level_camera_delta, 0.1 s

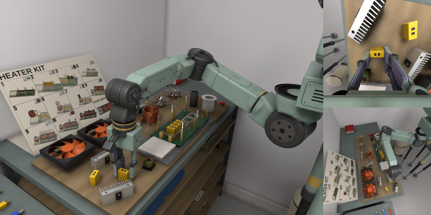R -89 471 558, 0 100 0, -91 0 42, 31. Base. Camera 514, 2 42 91, 100 -4 0

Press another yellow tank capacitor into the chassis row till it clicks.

R500500500500500500490 B500500500
